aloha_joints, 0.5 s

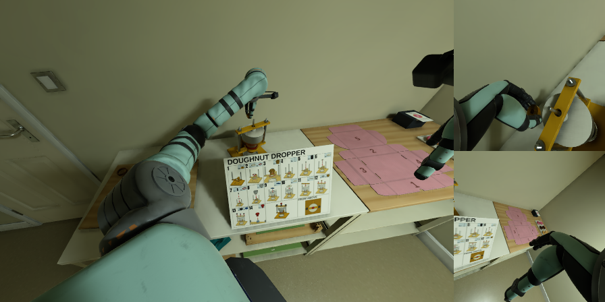R joints 137 46 -92 107 -110 92 -117, 406 10 482, 0 0 -100, 100 0 0, 81, tips 13 -10 103, 18 89 104, 3 90 105. L joints 42 56 -6 86 71 -129 104, 532 509 291, 0 0 -100, -53 -85 0, 18, tips 13 -24 104, 18 -54 106, 3 -55 105. Torso joints 321. Base. Head 52 41. Camera 73 68 655, 42 59 -69, 79 -61 -4
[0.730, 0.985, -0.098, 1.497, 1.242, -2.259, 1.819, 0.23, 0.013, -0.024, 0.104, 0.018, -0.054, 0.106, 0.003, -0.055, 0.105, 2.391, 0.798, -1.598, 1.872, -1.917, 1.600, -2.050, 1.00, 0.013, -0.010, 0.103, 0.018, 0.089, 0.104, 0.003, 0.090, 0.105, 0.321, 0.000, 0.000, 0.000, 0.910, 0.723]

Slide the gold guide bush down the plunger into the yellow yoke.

[0.753, 0.964, -0.121, 1.477, 1.211, -2.238, 1.820, 0.05, 0.014, -0.032, 0.102, 0.017, -0.048, 0.104, 0.003, -0.052, 0.104, 2.390, 0.798, -1.598, 1.872, -1.917, 1.600, -2.050, 1.00, 0.013, -0.010, 0.103, 0.018, 0.089, 0.104, 0.003, 0.090, 0.105, 0.321, 0.000, 0.000, 0.000, 0.910, 0.723]
